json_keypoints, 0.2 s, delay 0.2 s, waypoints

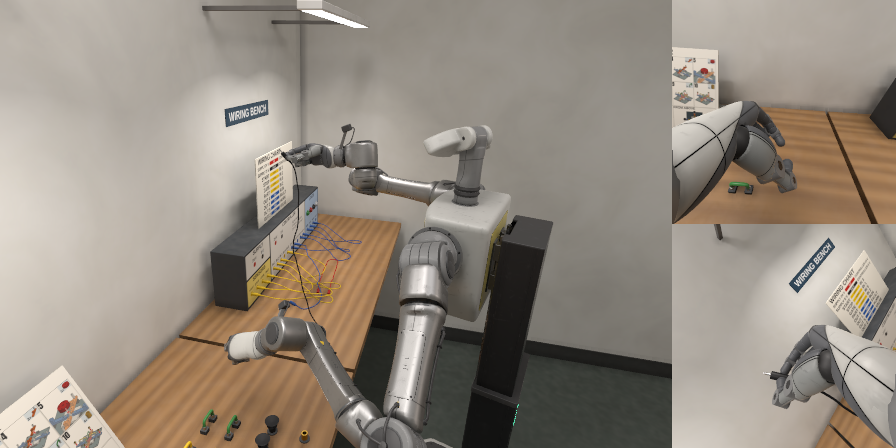R 565 100 650, 57 81 -15, 81 -59 -4, 0, tips 18 40 122, 19 62 124, 7 48 68, -11 47 60. L 482 397 184, 34 -49 -80, -82 -57 0, 12, tips 17 -31 122, 18 -71 123, 7 -46 80, -11 -43 71. Base. Camera -181 1084 932, 47 -80 -37, -86 -51 2
{"right": {"points": [495.8, 3.7, 667.0, 556.7, 106.2, 650.0, 572.9, 94.5, 649.1], "thumb": [17.9, 39.7, 122.2], "index": [18.9, 61.9, 123.7], "middle": [7.1, 48.4, 67.6], "ring": [-10.9, 46.6, 59.8]}, "left": {"points": [441.2, 456.2, 279.7, 469.5, 388.1, 183.7, 495.3, 406.2, 183.6], "thumb": [16.5, -31.1, 121.7], "index": [17.8, -71.2, 123.1], "middle": [6.8, -46.4, 80.0], "ring": [-11.1, -43.5, 71.1]}, "base": [0.0, 0.0, 0.000]}

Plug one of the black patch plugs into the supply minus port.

{"right": {"points": [496.4, 3.9, 666.8, 557.1, 106.5, 650.1, 573.4, 94.8, 649.1], "thumb": [17.9, 44.9, 120.9], "index": [19.3, 56.6, 121.6], "middle": [7.1, 48.9, 68.1], "ring": [-10.9, 45.8, 60.3]}, "left": {"points": [441.0, 455.5, 280.0, 469.5, 387.6, 184.0, 495.0, 405.4, 183.9], "thumb": [16.7, -31.0, 121.7], "index": [17.8, -70.6, 123.0], "middle": [6.7, -46.6, 80.3], "ring": [-11.1, -43.3, 70.5]}, "base": [-0.1, 0.0, -0.001]}
